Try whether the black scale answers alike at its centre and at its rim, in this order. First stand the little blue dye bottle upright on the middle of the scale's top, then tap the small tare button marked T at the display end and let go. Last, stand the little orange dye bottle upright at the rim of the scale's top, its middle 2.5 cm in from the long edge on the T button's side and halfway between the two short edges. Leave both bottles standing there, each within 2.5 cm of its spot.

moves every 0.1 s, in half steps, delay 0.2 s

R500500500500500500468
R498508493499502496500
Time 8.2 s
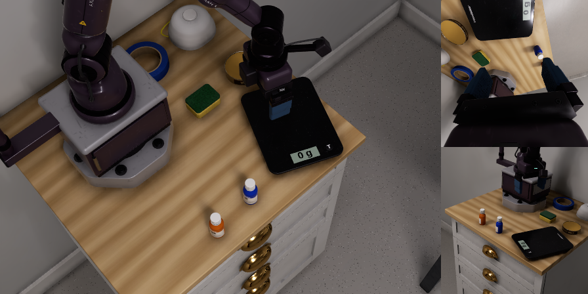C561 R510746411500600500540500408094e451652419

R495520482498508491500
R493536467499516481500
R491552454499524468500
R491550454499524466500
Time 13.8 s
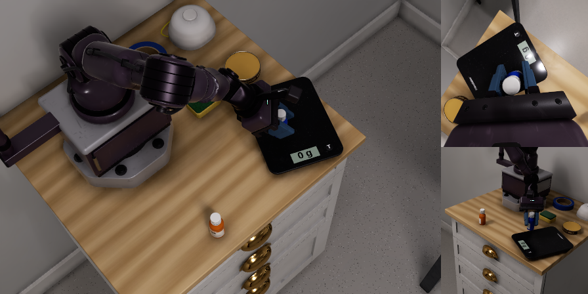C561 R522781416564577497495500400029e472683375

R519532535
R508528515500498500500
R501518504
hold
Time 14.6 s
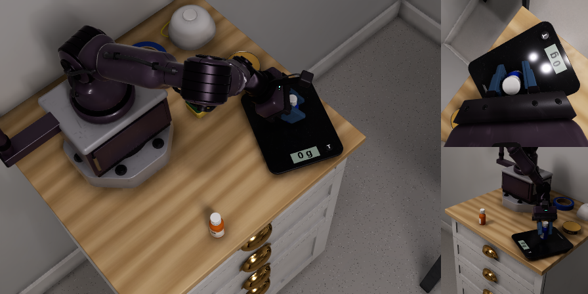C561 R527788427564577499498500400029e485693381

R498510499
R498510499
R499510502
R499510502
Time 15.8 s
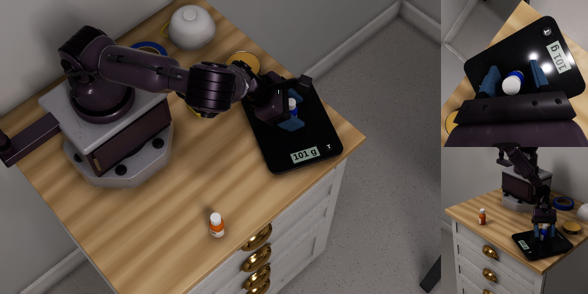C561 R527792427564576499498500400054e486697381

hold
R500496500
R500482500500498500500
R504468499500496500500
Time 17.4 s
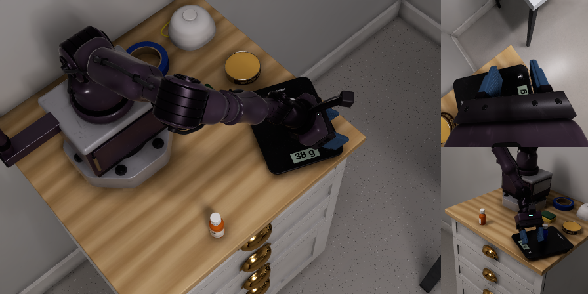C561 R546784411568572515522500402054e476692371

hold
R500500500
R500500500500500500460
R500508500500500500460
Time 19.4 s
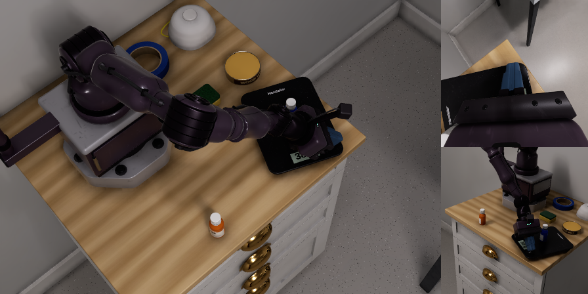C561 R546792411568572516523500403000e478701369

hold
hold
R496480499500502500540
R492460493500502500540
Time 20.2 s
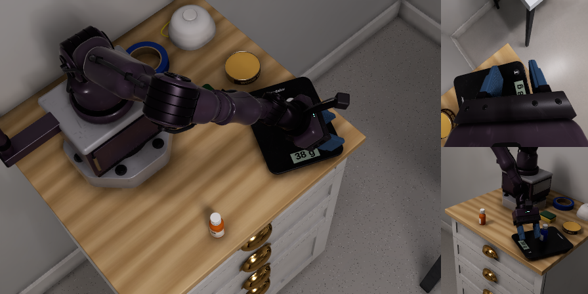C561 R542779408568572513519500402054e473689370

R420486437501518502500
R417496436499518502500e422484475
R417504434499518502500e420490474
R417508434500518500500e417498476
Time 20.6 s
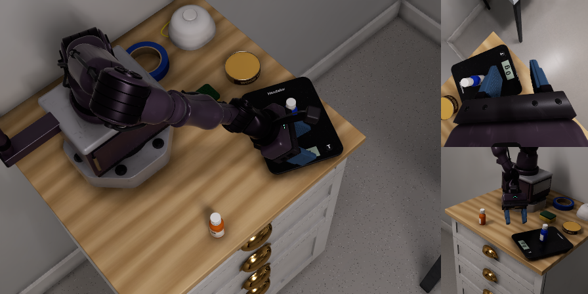C561 R526773395568573505507500400054e456680366

R417510436500518500500e414502479
R417510436499518502500
R417508436499518502500
R419508437499516502500
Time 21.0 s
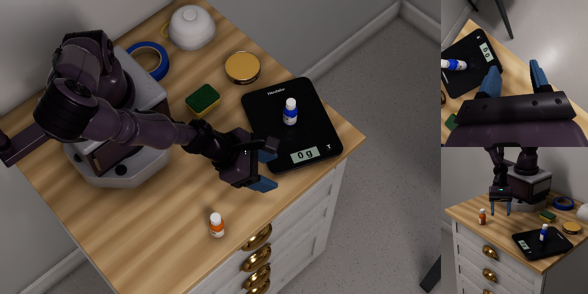C561 R508774381568573496494500400054e438679361

R427508443499512502500
R439508453501510502500e442494514
R456504466e466490515
R469502476500504500500e482492511
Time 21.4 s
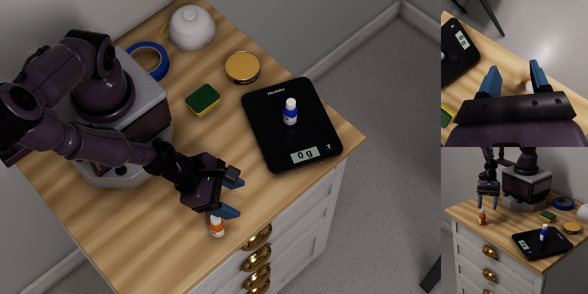C561 R491776368566574489483500401054e418680361

R485502487e492496506
Re499498502
hold
hold
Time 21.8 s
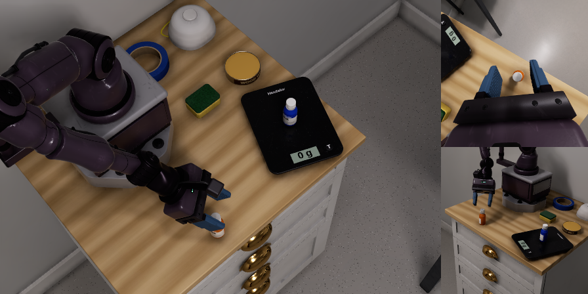C561 R486777364566574487481500402054e413678363

R500512500
R500524500
R502532501e523522478
R502534501e525524478
R500528500e514524481
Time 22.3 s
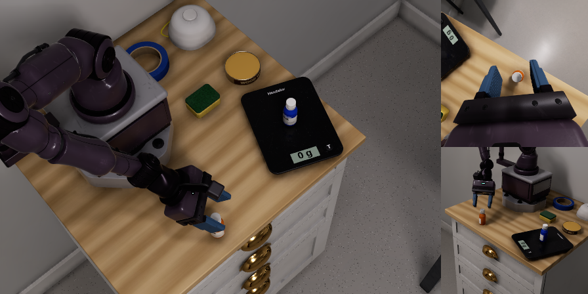C561 R486779364566574487481500402054e413680361

R500520500e506518487
R500510500e504510493
Re501504498
hold
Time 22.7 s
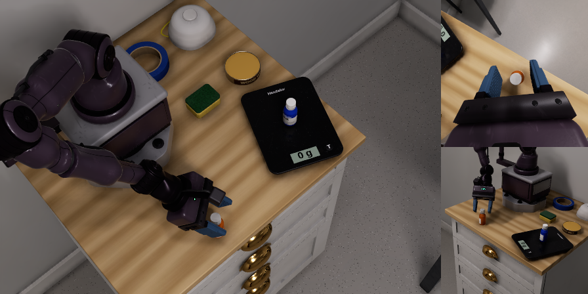C561 R486785364566574487481500402054e417685357

hold
R500500500499500502460
R500500500499500502460
R500500500500500500460
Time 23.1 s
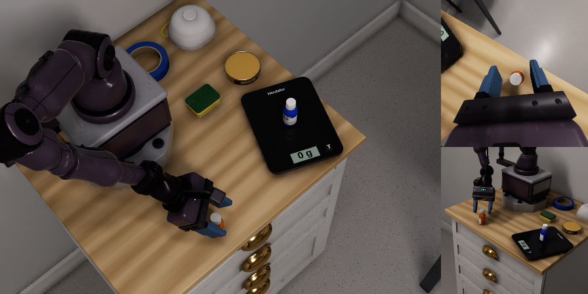C561 R486786364566574487481500402054e417686357

R500500500500500500472
hold
hold
hold
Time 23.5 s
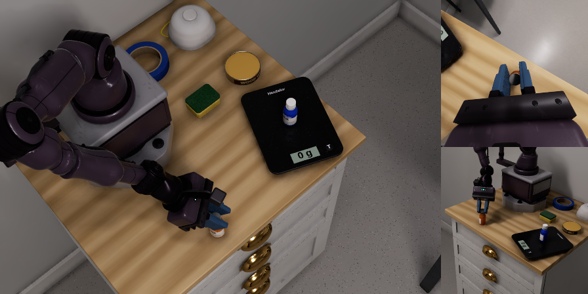C561 R486786364565574487481500402020e418685357

hold
R502482501
R506460502
R518442509500502500500
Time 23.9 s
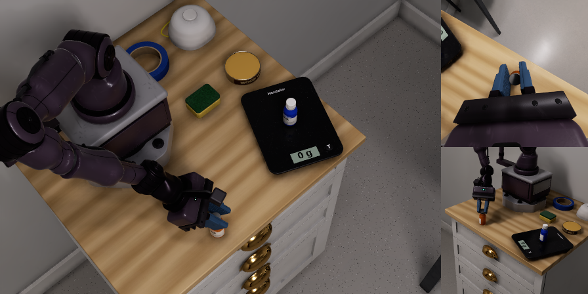C561 R486785364565575487481500402020e418685357

R534432518500504500500
R557442531
R576460541501504498500
R587480544
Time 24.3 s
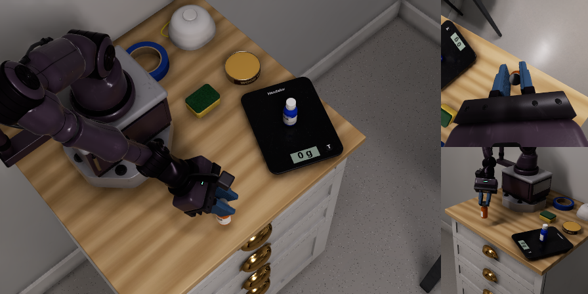C561 R492772367565575486479500402020e420674365

R588494547500504500500
R584504554500504500500
R581508559500506500500
R575508566500506500500
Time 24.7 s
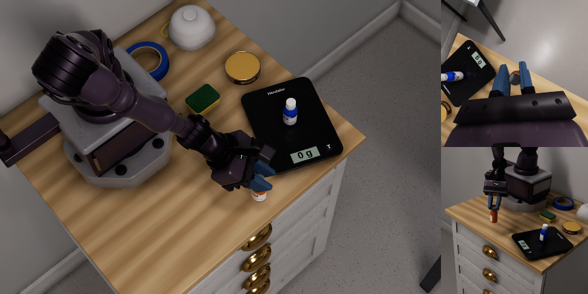C561 R510769377565575484476500403020e440668371

R568506572498504499500
R560508580498504499500e581512545
R554508587500504500500e575514549
R544508590500504500500e567516549
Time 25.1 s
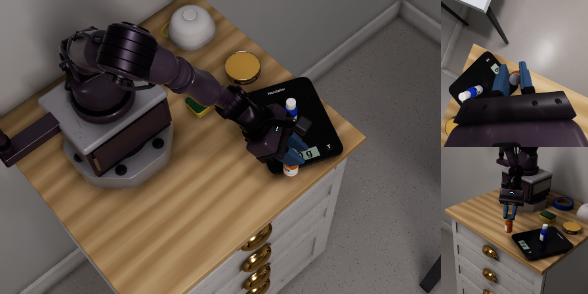C561 R526771392564574481472499404020e460670378

R537508594500504500500e561520547
R533506595501504498500e556522550
R529508592502504499500
R526510583
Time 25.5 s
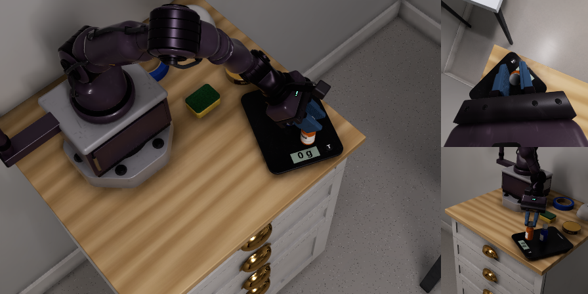C561 R535773412563574479469499405020e475674389

R520514566500502500500
R512518543
R508522523
R504514507
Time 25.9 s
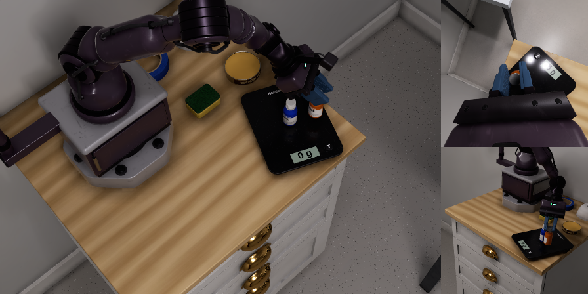C561 R540775428563574477466500406020e485679398

hold
hold
hold
hold
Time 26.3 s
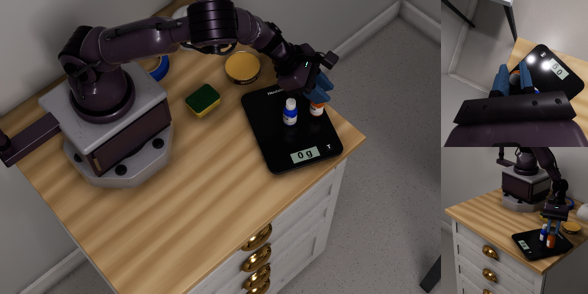C561 R541778430563574478467500406020e488683400

R500504500
R500510500
R500512500
R500510500
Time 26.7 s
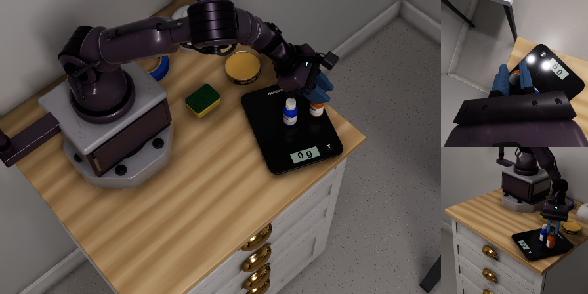C561 R541778430563574478467500406020e488683400

R502510501
R502510501
hold
hold
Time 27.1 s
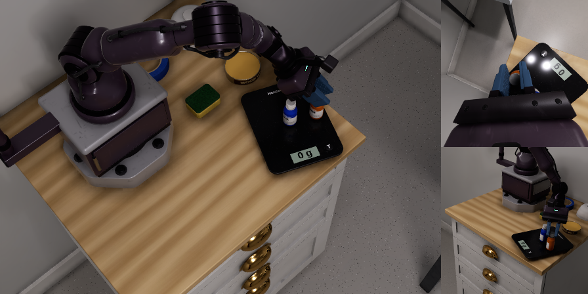C561 R541781430563574478466500406020e490685400

R500502500500500500524
hold
hold
hold
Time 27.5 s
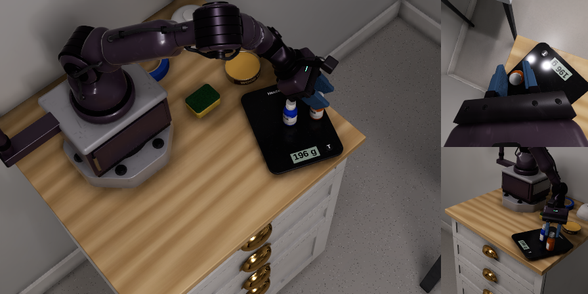C561 R541781430563574478466500406041e490686400

hold
hold
R500496500
R498480501
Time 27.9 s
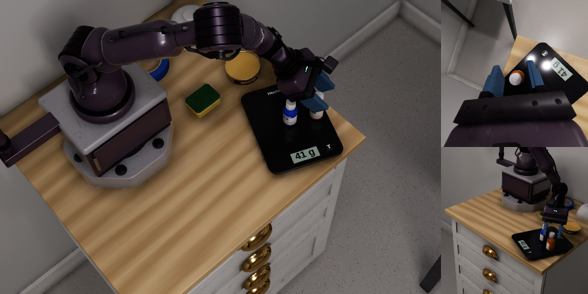C561 R541781430563574478466500406044e490686400

R493460502
R484438506
R472424511
R465426513
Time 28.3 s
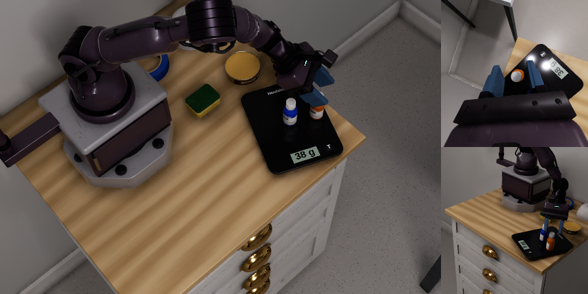C561 R540775430563574478466500406044e488682400

R463438512
R468456509
R479470508
R490486505
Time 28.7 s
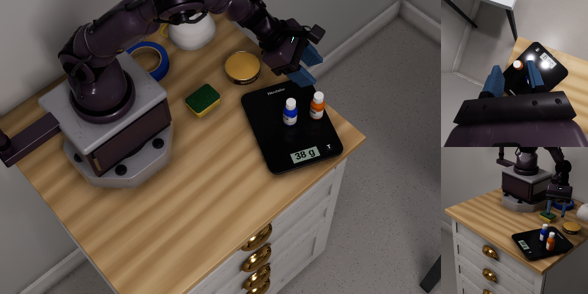C561 R533760433563574478467500406044e476668403

R496496501
hold
hold
hold
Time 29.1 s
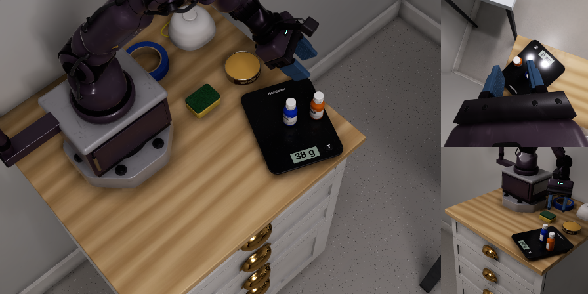C561 R530757434563574478467500406044e472664404

hold
hold
hold
hold
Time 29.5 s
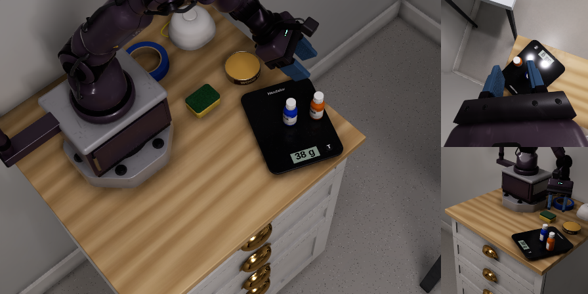C561 R531757434563574478467500406044e472664404

hold
hold
hold
hold
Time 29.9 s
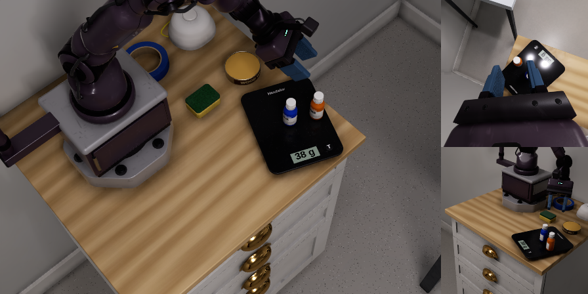C561 R531757434563574478466500406044e472664404

done
